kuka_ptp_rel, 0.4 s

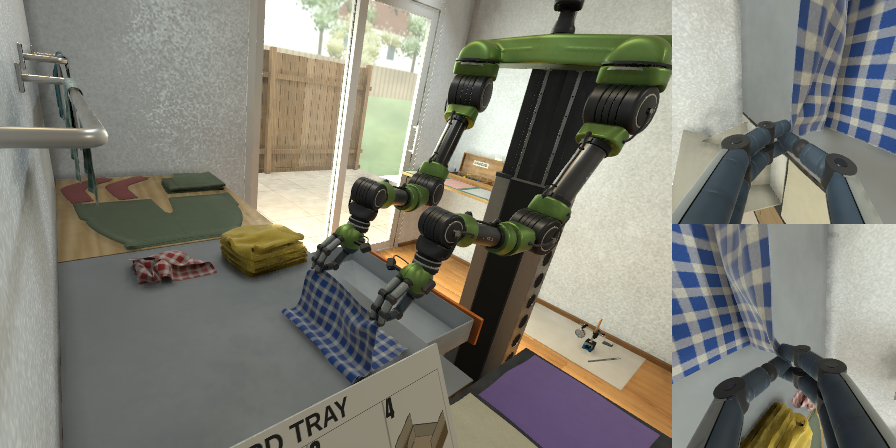R joints -13 25 78 -3 -90 13, 743 -97 945, 80 0 -60, 60 0 80, 0, tips 0 -1 143, 12 2 147, -12 -2 145. L joints -9 24 80 -2 -90 9, 743 139 945, 80 0 -60, -60 0 -80, 0, tips 0 3 144, 12 -1 147, -12 0 147. Torso joints 678. Base. Camera 1227 550 1382, -59 -72 -36, -80 59 12

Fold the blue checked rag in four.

R: PTP_REL {A1 0.52, A2 3.61, A3 -4.36, A4 -0.50, A5 2.79, A6 -0.47}
L: PTP_REL {A1 0.16, A2 3.62, A3 -4.13, A4 -0.51, A5 2.73, A6 -0.15}
